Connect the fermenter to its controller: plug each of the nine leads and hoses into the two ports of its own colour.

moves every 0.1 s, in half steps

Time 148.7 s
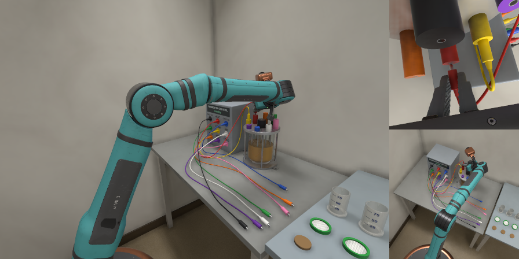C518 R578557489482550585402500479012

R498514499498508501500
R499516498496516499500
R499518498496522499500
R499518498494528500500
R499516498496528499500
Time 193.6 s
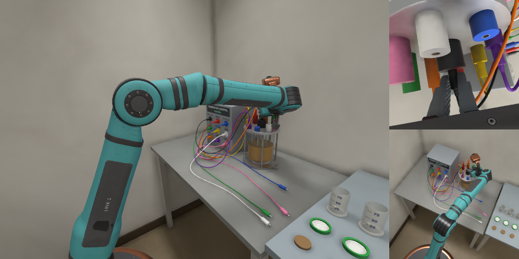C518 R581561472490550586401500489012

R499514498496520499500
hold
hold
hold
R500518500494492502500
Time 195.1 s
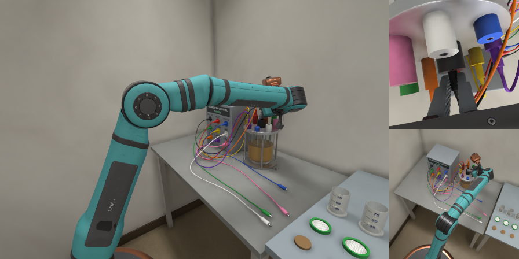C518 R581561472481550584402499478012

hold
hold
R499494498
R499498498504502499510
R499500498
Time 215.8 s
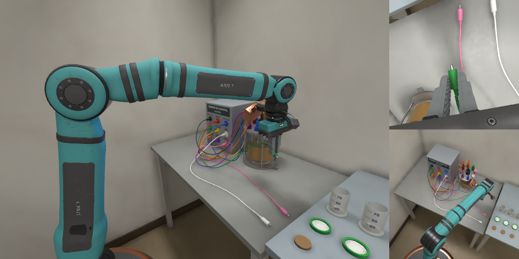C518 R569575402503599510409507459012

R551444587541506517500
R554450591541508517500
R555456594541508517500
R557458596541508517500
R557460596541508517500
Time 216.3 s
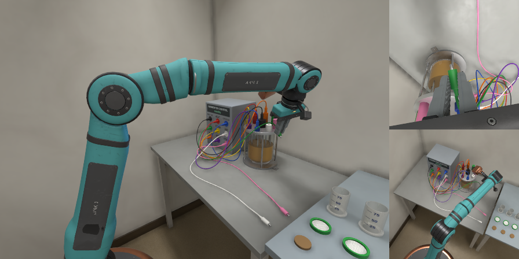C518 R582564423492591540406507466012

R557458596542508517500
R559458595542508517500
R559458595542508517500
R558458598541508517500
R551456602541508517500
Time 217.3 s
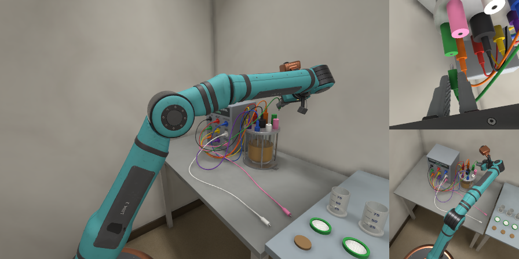C518 R599546469482553583402501478012

R488514543
R495516518504502501500
R496506507
R498500501
hold
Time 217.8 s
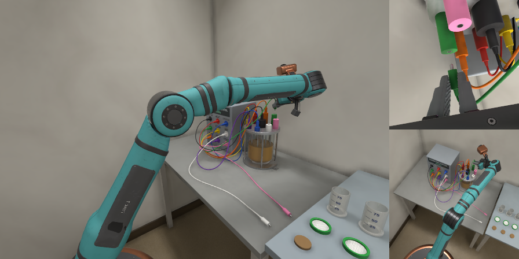C518 R598549475482550585402500479012

hold
R498506499
R498514499
R498518499
R498516499
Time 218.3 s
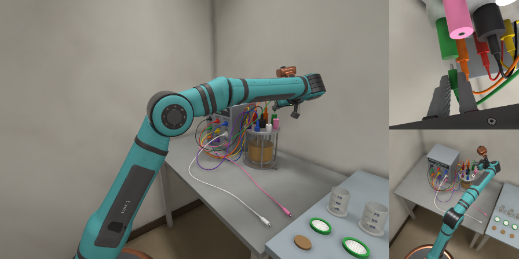C518 R598552475482550585402500479012

R497514497
R498514499
R499514498498504501500
R499514498498508501500
R499516498496516499500
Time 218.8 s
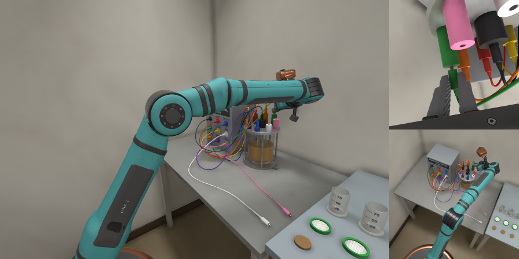C518 R598555475483550585402500481012

R499518498496522499500
R499518498494526500500
R499516498494528500500
R499514498494520500500
hold
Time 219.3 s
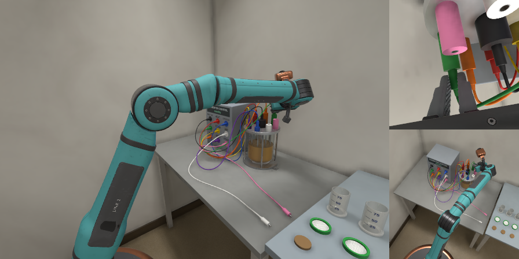C518 R598556475500551586400501500012

hold
hold
R499518498494492502500
R500522500492482500500
R500524500492472500500
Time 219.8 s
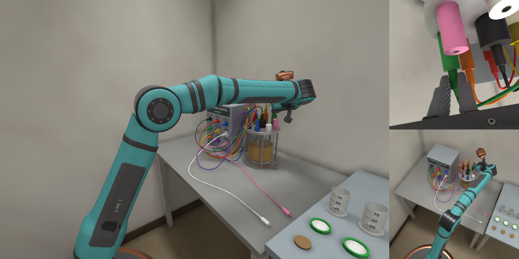C518 R598556475495551586400500494012

R500524500494468500500
R500524500494474500500
R500522500494484500500
R500514500494494500500
R498506501496498499500
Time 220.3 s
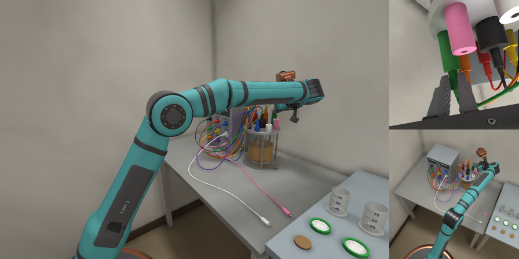C518 R598556475483551584402500480012

R499498498498498501500
R499492498500498500500
R499490498502500501500
hold
hold
hold
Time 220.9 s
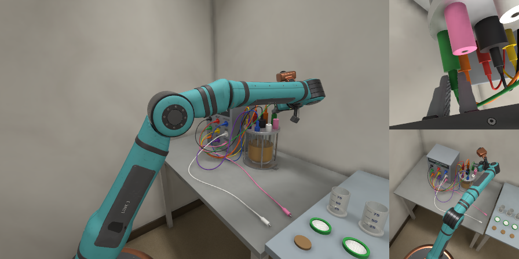C518 R598556475481550584402499479012

R499494498
R499498498501500498510
R499500498
hold
hold
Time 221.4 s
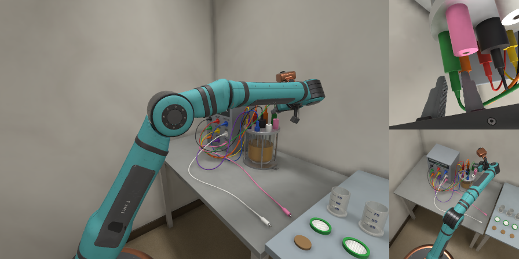C518 R598557475482550585402500479022

hold
R502490479
R508484456
R513480430498500499500
R516480414493500498500
R518486399484498494500
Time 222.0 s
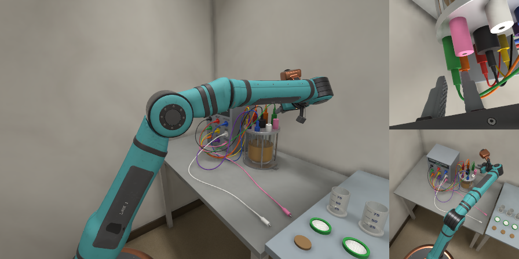C518 R600554465482552584402500479022

R515494389472496491500
R494508381465494487500
R467520380463494486500
R437526385463496486500
R422528392463496486500
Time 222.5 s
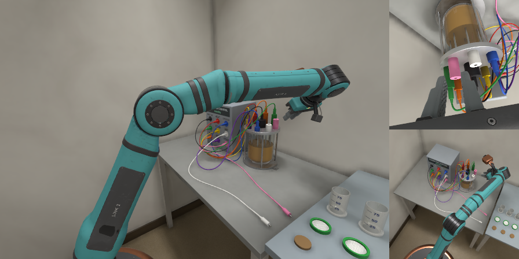C518 R597557439485571568403503475022

R415532396463496488500
R413532396465494487500
R413532396465494487500
R411530397465494487500
R413530396465496487500
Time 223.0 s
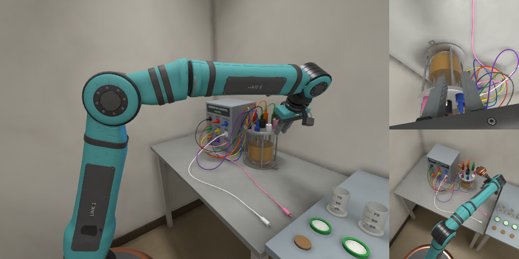C518 R578564416491588547405505471022

R413532396463496488500
R415534396463496488500
R416538398461494488500
R421546400461494487500
R427554409458494485500
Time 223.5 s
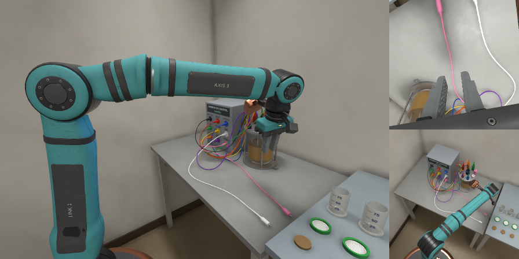C518 R559573393498598520406505466022

R439564420458494483500
R451572433456494484500
R463580446456494484500
R473584458456494486500
R483590470458494485500
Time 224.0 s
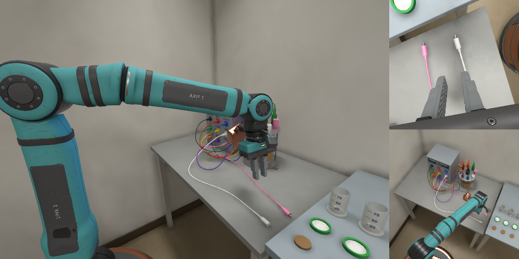C518 R548590378510599487408504460022

R489592478458494485500
R496586487462496484500
R499578490467496487500
R500562494474496489500
R501546496479496494500
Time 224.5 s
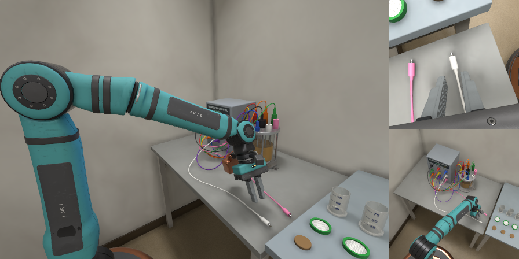C518 R548609375520589460410501456022

R499524498488498495500
hold
hold
hold
hold
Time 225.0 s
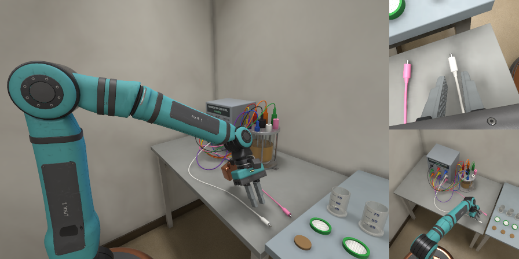C518 R548612375522587456411500455022

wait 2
R505512488
R512524478500498500500
R516536470
R514534471
R508530479500498500500
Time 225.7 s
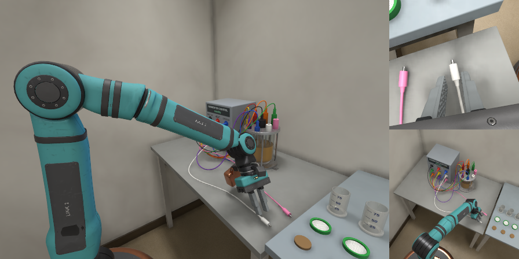C518 R550618371522587456411500455022

R506526486
R503522491
R502520493
R499514498
hold
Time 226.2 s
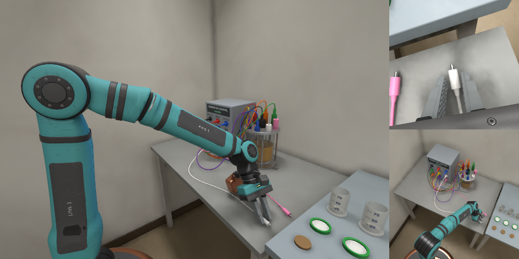C518 R551623368523587456411500454022

hold
hold
R499496498500500500478
hold
hold
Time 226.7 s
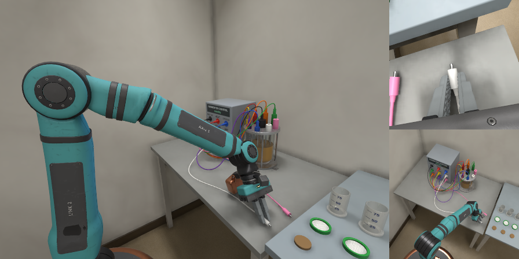C518 R551623368523587456411500454012

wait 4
R498498501
hold
hold
R498498501
hold
hold
R498478501
R500456500502500499500
R502430506507502502500
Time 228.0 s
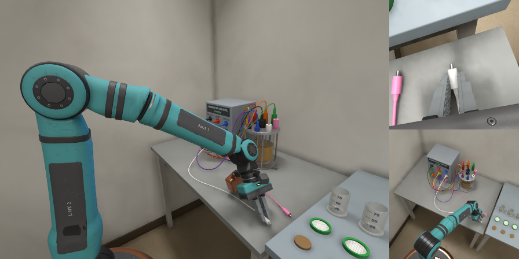C518 R551621369523587456411500454012

R506416513512502505500
R512406526521504508500
R517398537530504510500
R519394544537506512500
R520394548540506515500
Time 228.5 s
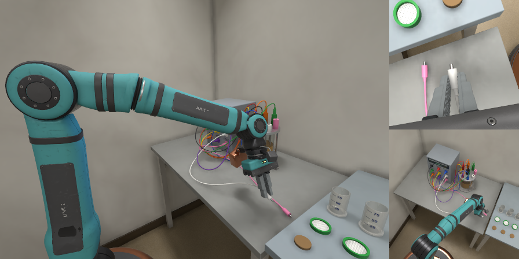C518 R554600375516595472410502457012

R523398551540506515500
R527404555540506515500
R530412558542506515500
R531418562542506515500
R534428565542506515500
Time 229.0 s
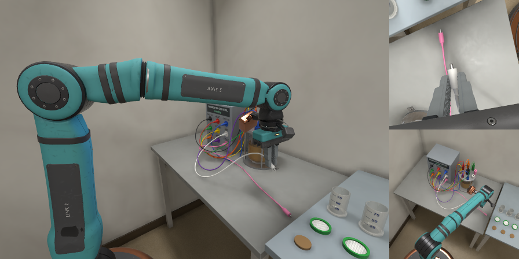C518 R561579387504600503408505462012

R535438571540506515500
R538448574540506515500
R542456579540506515500
R543460581542506515500
R543462583542506515500
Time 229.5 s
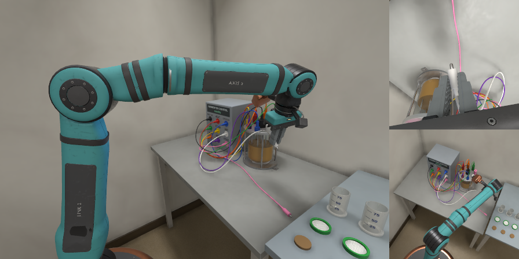C518 R570567404494594533405505468012

R545462581542506515500
R545462581542506515500
R547462582542506515500
R545462583542506515500
R544462585542506515500
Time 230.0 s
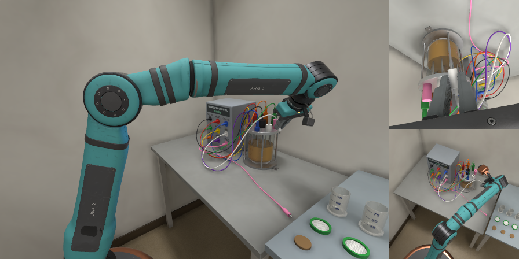C518 R581558423486578561404504473012

R539462591542506515500
R524468603539506513500
R509478614535506513500
R491488611528506510500
R483498599521504508500
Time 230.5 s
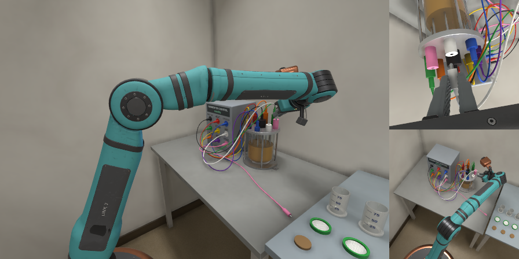C518 R586552445482556581402501478012

R483514570
R488526543507502504500
R493522519
R497512505
hold
